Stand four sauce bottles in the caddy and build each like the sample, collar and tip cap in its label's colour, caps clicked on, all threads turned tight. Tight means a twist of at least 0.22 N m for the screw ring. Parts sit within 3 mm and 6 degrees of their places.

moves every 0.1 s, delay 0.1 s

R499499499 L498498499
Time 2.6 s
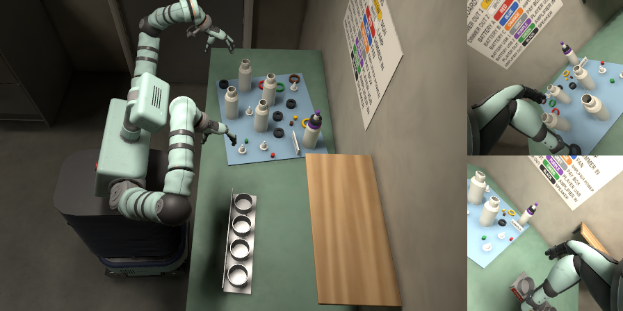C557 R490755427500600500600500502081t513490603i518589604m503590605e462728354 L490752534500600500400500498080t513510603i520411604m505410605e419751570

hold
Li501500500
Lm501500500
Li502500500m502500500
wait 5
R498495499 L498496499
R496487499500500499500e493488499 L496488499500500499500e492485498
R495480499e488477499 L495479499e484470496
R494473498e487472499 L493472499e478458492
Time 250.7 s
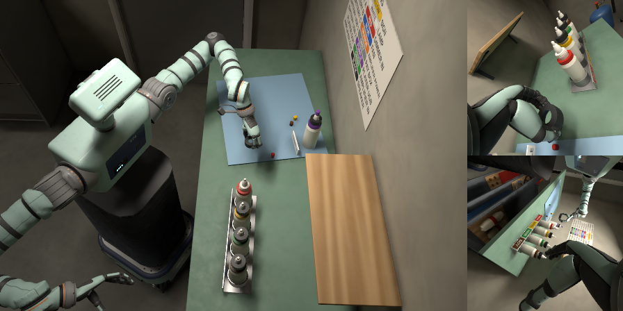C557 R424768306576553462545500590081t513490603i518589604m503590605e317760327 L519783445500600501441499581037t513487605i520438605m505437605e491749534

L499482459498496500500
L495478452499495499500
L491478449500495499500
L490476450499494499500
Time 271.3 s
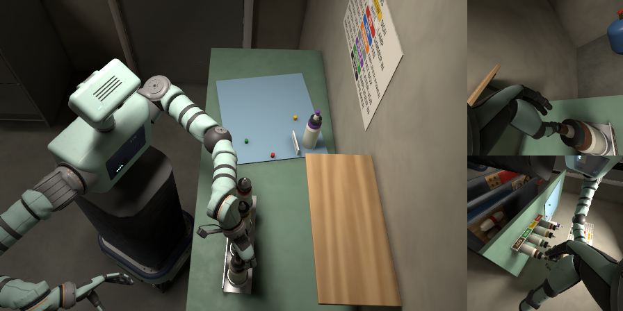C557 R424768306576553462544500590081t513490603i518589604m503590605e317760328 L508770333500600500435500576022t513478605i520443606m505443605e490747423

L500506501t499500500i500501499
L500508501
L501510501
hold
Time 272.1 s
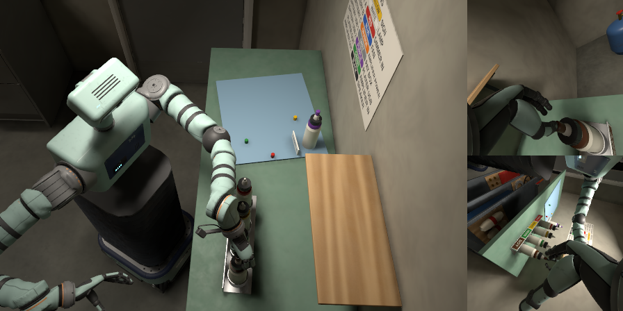C557 R424768307576553462544500590081t513490603i518589604m503590605e317760327 L508771334500600499435500576019t513476603i520444605m505443605e490747423

hold
L502508500t500505502
L502505500
L502503500t500506501
L501501500
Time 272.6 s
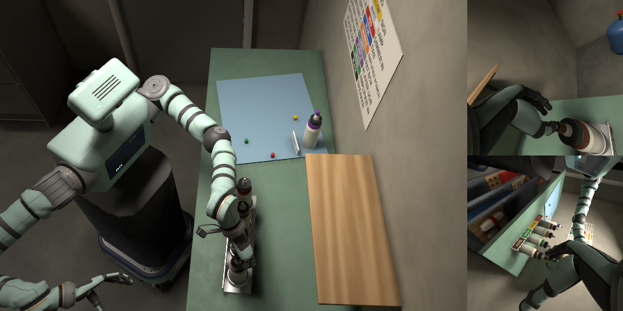C557 R424768306576553462544500590081t513490603i518589604m503590605e317760327 L508771333500600500435500576022t513478605i520444605m505443605e490747423

L500499501t499504501
L499498502
hold
Lt500501500
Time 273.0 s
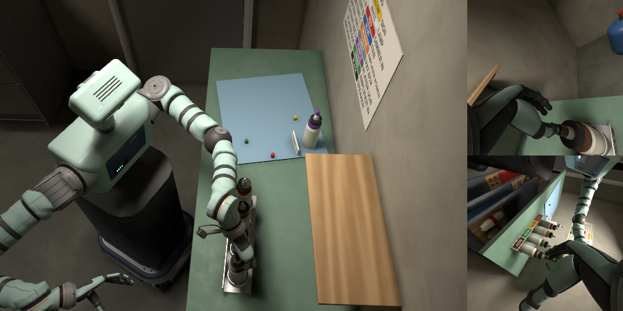C557 R424768306576553462545500590081t513490603i518589604m503590605e317760327 L508770333500600499435500576025t512481605i520444605m505443605e490747423

Lt500499500
L500499502
L500494506500501500500t500504499i500495500m500495500
L500487512501503500500
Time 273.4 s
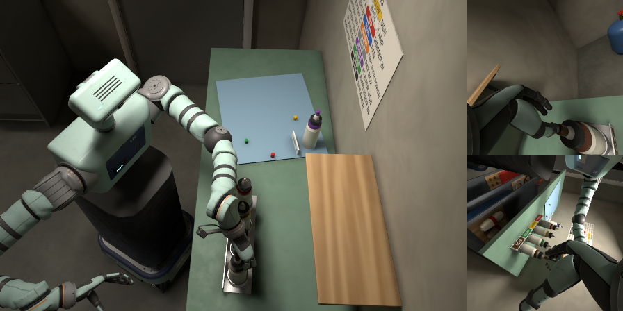C557 R424768306576553462544500590081t513490603i518589604m503590605e317760328 L509769335500600500436500577028t512482605i520442605m505441605e491747424

L501482525501506500500t500503499
L501481540500510500500t501500500m500499500
L503483550500511501500t500499500
L504487554500510501500t500499500
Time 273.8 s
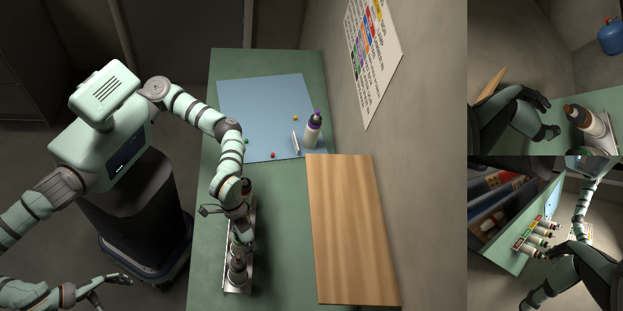C557 R424768306576553462544500590081t513490603i518589604m503590605e317760328 L509763349501600500445501584032t513483605i520439605m506439605e502748437

L503490555501510501500
L503493555501509501500
L504496554501508501500
L504500555501507501500
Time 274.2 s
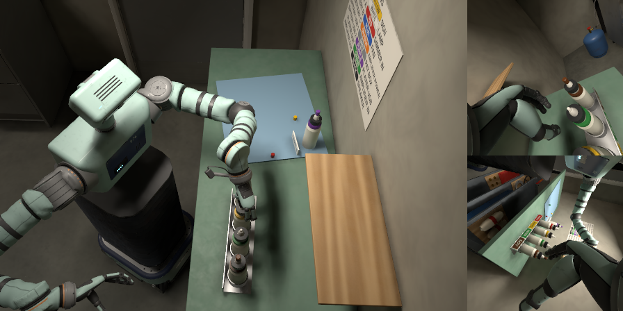C557 R424768306576553462544500590081t513490603i518589604m503590605e317760328 L512760376501600499458501591031t513483604i520439605m506439605e511752459

L504503556501505501500
L505506555501504501500
L505509554501504501500
L504512554e496513550
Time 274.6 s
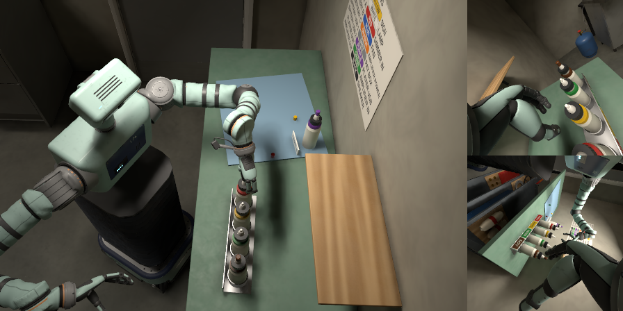C557 R424768307576553462544500590081t513490603i518589604m503590605e317760328 L514764399501600499464502593031t513483604i520439605m506439605e514756483

L504515553e492514550
L504518552e487513552
L504520551e482512553
L503522550501498501500e478511551
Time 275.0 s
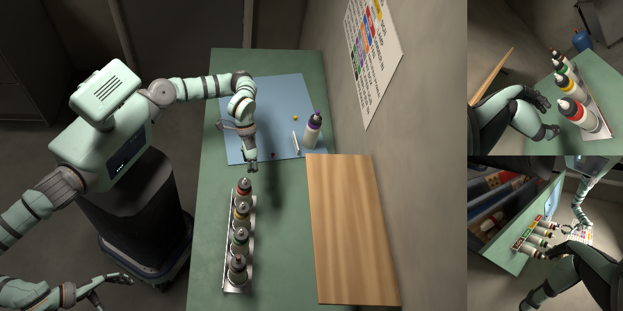C557 R424768307576553462544500590081t513490603i518589604m503590605e317760328 L516771419501600499464501593031t513483604i520439605m506439605e508762507

L503524549501497501500e474512549
L503526549501496500500e469512547
L502527548501494500500e465513545
L501529546501494501500e464517538
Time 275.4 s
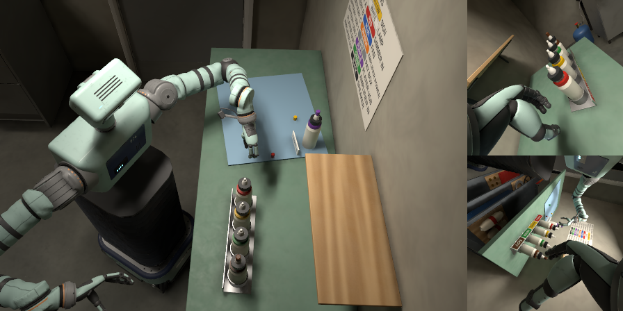C557 R424768307576553462544500590081t513490603i518589604m503590605e317760327 L517783440500600499458501591031t513483604i520439605m506439605e495768528

L501530545501493500500e462523532
L500531545501491500500e459528527
L499532545501490500500e456531522
L499533544502489500500e455531517
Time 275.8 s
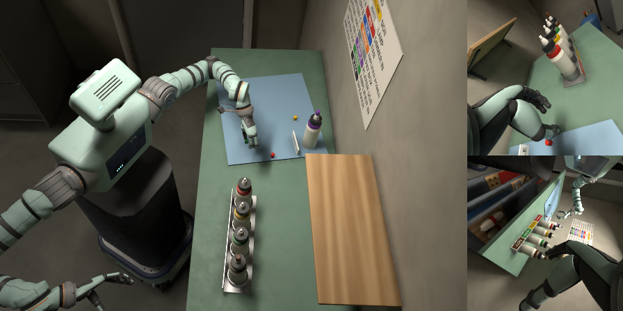C557 R424768307576553462544500590081t513490603i518589604m503590605e317760327 L517799462500600499446501584031t513483604i520439605m506439605e476781541

L499533542502488500500e455529512
L498532540501488500500e456527507
L498527532501490500500e463522504
L498519521501492500500e475515501
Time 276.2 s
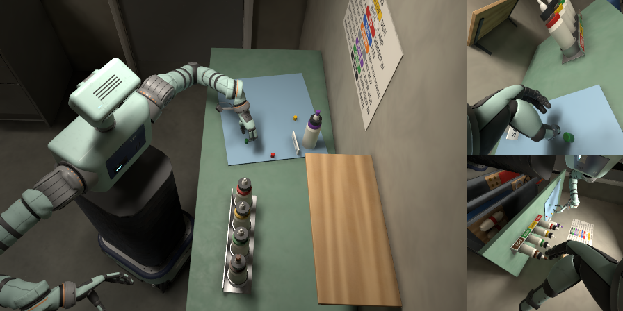C557 R424768307576553462544500590081t513490603i518589604m503590605e317760327 L517812477500600500433501574031t513483604i520439605m506439605e457793545

L499511512501495500500
L499504505
hold
hold
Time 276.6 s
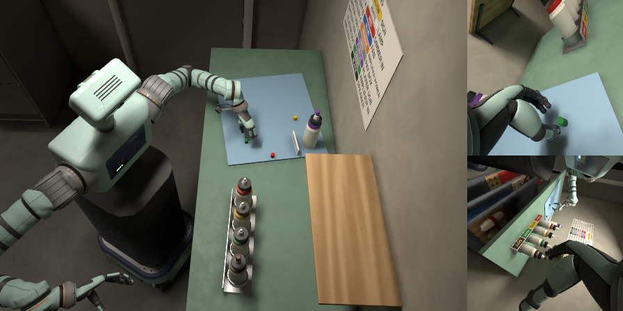C557 R424768307576553462544500590081t513490603i518589604m503590605e317760327 L517814479500600500431500572031t513483604i520439605m506439605e453795545

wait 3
L499499499
hold
hold
L500500501
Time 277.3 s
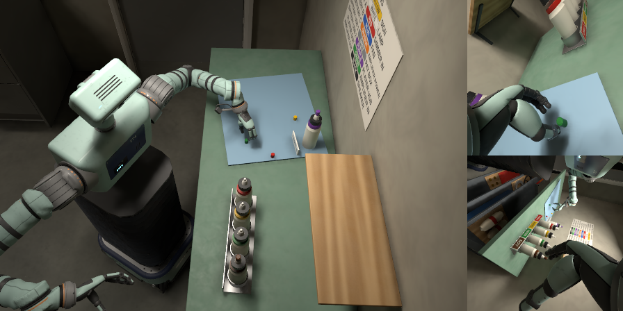C557 R424768307576553462544500590081t513490603i518589604m503590605e317760327 L517814478500600500431500572031t513483604i520439605m506439605e454795545

L500506501
L501512500
L501516500499500501500
L500518501
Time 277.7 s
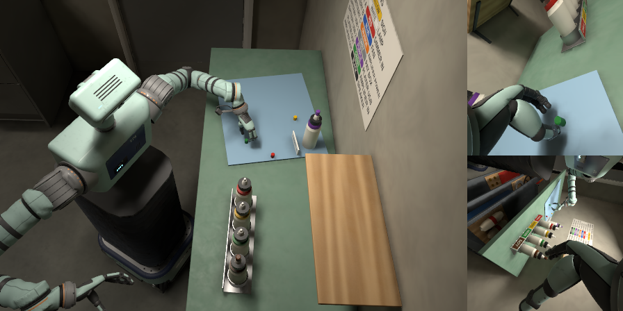C557 R424768307576553462544500590081t513490603i518589604m503590605e317760327 L517818478500600500431500572031t513483604i520439605m506439605e452798543

L499515501
L499510501
L499505500
hold
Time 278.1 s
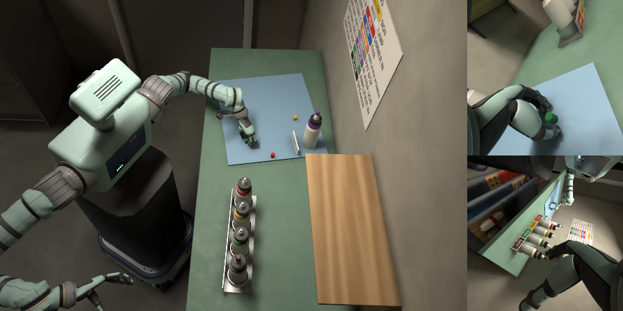C557 R424768307576553462544500590081t513490603i518589604m503590605e317760327 L517824478499600499431500572031t513483604i520439605m506439605e450801542

hold
Lt500497500i500502500m500503500
Lt500495500i500504500m500505500
Lm500505500
Lt500496500i500504500m500505500
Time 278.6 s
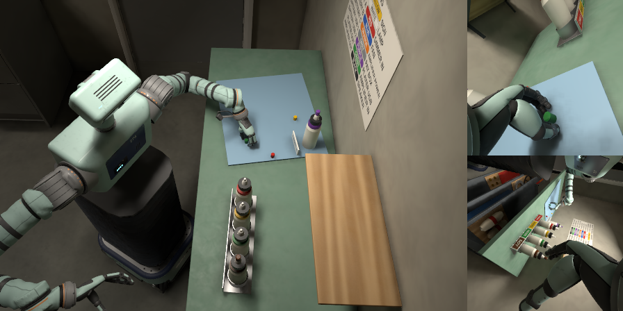C557 R424768307576553462544500590081t513490603i518589604m503590605e317760327 L517824478499600500431500572025t513480604i520441605m505442605e450801542

Lt500496500i500504500m500505500
Lt500496500i500504500m500505500
Lt500496500i500504500m500505500
Lt500496500i500504500m500505500
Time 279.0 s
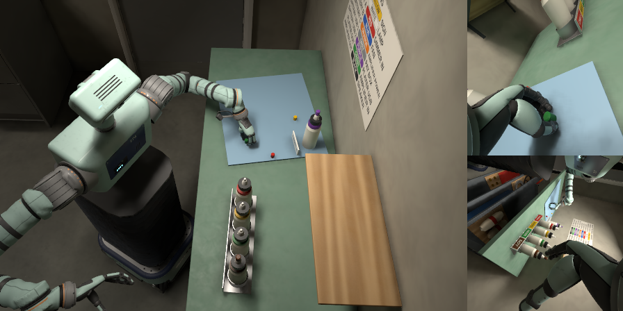C557 R424768307576553462544500590081t513490603i518589604m503590605e317760327 L517824478499600500431500572015t513475604i520446605m505448605e450801542

Lt500496500i500504500m500505500
Lt500501500i500504501m500500499
Li500504500m500500499
Li500506500
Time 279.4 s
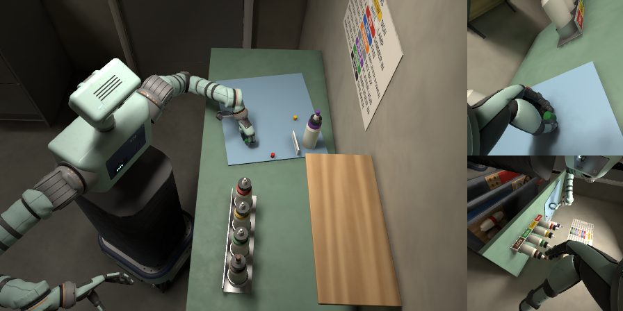C557 R424768307576553462544500590081t513490603i518589604m503590605e317760327 L517824478499600500431500572012t513475605i520450606m506450606e450801542

hold
Lt500492498i499502499m500503499
Lt501488497i498503498m500504498
Lt501491498i499501499m500503499
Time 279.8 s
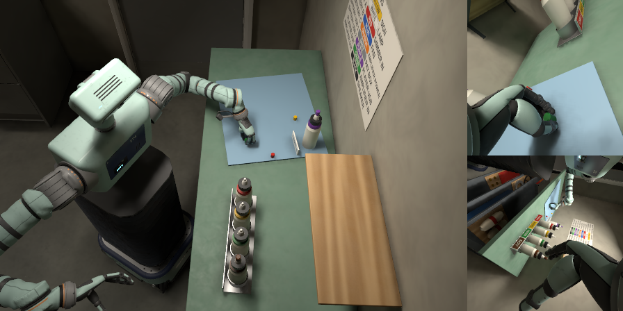C557 R424768307576553462544500590081t513490603i518589604m503590605e317760327 L517824478499600500431500572009t513474604i520454605m506451605e450801542

Lt501491498i499503499m499504499
Lt501491497i499504498m499505498
L500497501t501490497i499505498e500502498
L500488498500501499500m500506497e506497501
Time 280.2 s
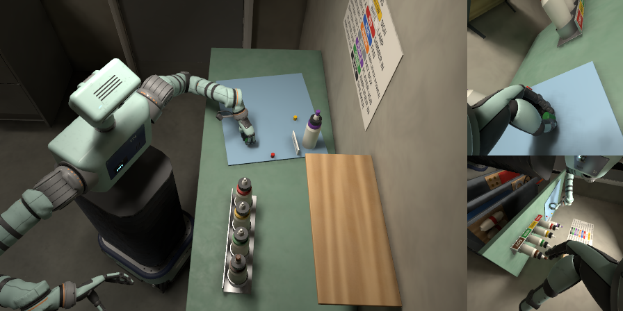C557 R424768307576553462544500590081t513490603i518589604m503590605e317760327 L517824478499600500431500572008t513472604i520453605m505450605e450802541

L501477494501502499500e515489505
L502468485501503500500t501490497
L503461475500505500500t500489497
L502459469499506500500t500488496i499505498
